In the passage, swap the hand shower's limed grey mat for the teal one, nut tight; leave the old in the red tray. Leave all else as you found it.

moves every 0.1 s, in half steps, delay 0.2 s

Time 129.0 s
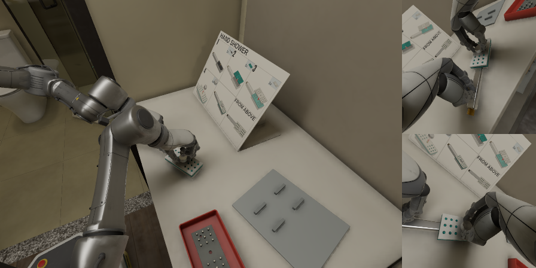C545 R479628356499600501597501524019t516532634i526567635m506567634r489546560e444599262 L452632378501600500400501503000t518455632i525445634m507445633r489453560e347589419

R498498504498536499500t500505499i499497499m500498499 Lt500492497
R499498502498516499500t500499500i500499500m500499500 Lt500492497
Ri500501500m500501500 Lt500492497
Rt500499500 Lt500492497
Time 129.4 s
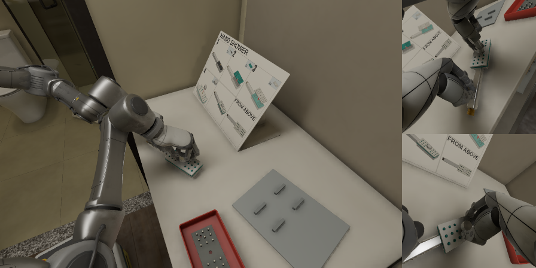C545 R479628357500600500600500501020t515531634i526568635m506568634r489546560e441600271 L452632378501600500400501503000t518455632i525445634m507445633r489453560e347589419

R497498501498480499500t500499500i500501500 Lt500492497
R498498499500450500500t500498500i500502500m500501500 Lt500492497
R501500498500422500500t499495500i500507500m500505500r500499502e540482426 Lt500492497
R501500498500404500500t499493500i500509500m501509500r500498505 Lt500492497
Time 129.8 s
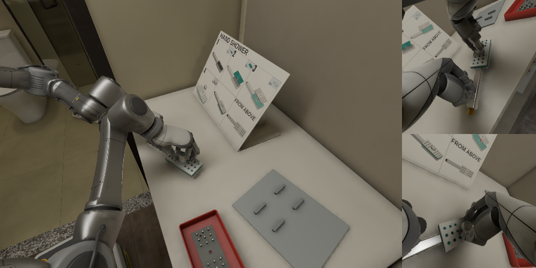C545 R479627357500600499598500518024t515530634i526570635m506570635r489546560e443600267 L452632378501600500400501503000t518454632i525445634m507445633r489453560e347589419

R499498497501396503500m501509500r500499506 Lt500492497
R499498497503394504500m501504500r500499506 Lt500492497
R501498498503394504500r500499506 Lt500492497
R501498498501396503500 Lt500492497
